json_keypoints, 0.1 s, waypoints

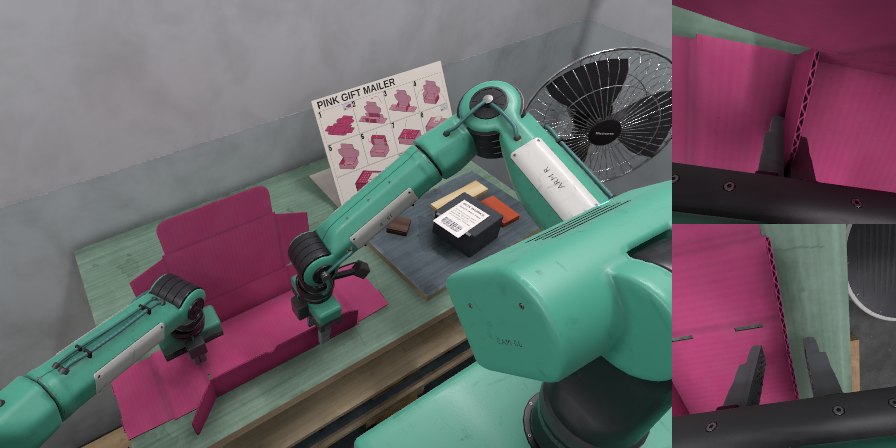R 507 6 57, 1 0 -100, -100 1 -1, 37. L 603 228 16, 10 0 -99, 0 -100 0, 2. Base. Camera 5 256 866, 63 -37 -68, -52 -85 -2
{"right": {"points": [505.4, 5.6, 176.5, 534.8, 5.3, 56.8, 478.3, 5.7, 56.3]}, "left": {"points": [591.1, 228.5, 135.2, 603.3, 217.2, 15.8, 603.3, 239.5, 15.8]}, "base": [0.0, 0.0, 0.000]}

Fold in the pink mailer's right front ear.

{"right": {"points": [513.5, -34.5, 172.5, 542.3, -32.3, 52.6, 485.8, -32.3, 52.4]}, "left": {"points": [593.1, 229.9, 126.8, 604.3, 220.0, 7.3, 604.3, 240.0, 7.4]}, "base": [0.1, 0.7, 0.000]}
